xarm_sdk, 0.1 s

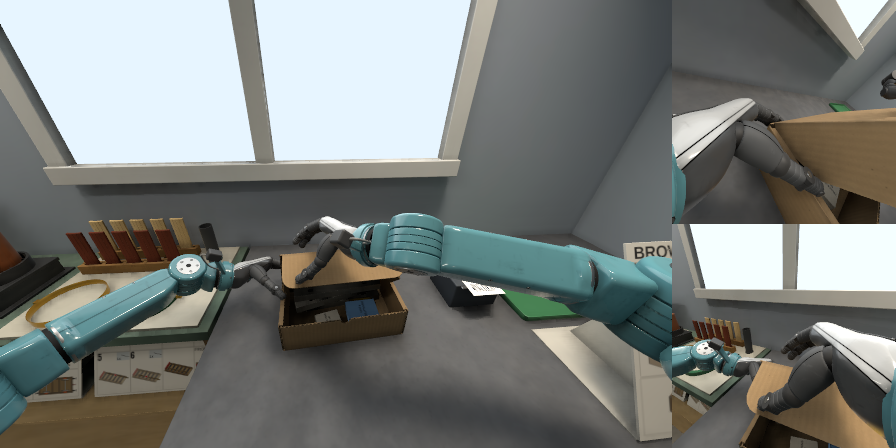R 562 67 997, 5 72 -69, 96 15 23, 75, tips 16 1 124, 21 92 126, 4 91 125. L 632 112 866, -26 -90 -36, -96 23 14, 96, tips 26 13 123, 21 -105 124, 4 -106 125. Base. Head 0 29. Camera 216 0 1258, 88 0 -48, 0 -100 0
right.set_servo_cartesian([562.2, 67.3, 996.6, 161.5, -43.5, 111.8])
right.set_gripper_position(668)
right.move_thumb(15.8, 1.1, 124.3)
right.move_index(21.3, 91.6, 125.9)
right.move_middle(3.8, 91.4, 125.4)
left.set_servo_cartesian([632.3, 112.3, 865.6, 158.7, -67.6, -83.4])
left.set_gripper_position(850)
left.move_thumb(26.4, 12.9, 122.9)
left.move_index(21.0, -105.3, 124.4)
left.move_middle(4.3, -105.6, 125.0)
base.move(0.0, 0.0, 0.0)
head.move(0.1, 28.6)

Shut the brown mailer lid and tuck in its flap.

right.set_servo_cartesian([563.1, 66.8, 965.4, 166.3, -44.2, 108.5])
right.set_gripper_position(659)
right.move_thumb(15.2, 1.9, 124.3)
right.move_index(21.3, 91.8, 125.9)
right.move_middle(3.8, 91.6, 125.4)
left.set_servo_cartesian([629.2, 111.5, 852.5, 164.3, -67.2, -89.0])
left.move_thumb(-3.0, 11.0, 119.9)
left.move_index(20.9, -105.3, 124.5)
left.move_middle(4.4, -105.8, 125.9)
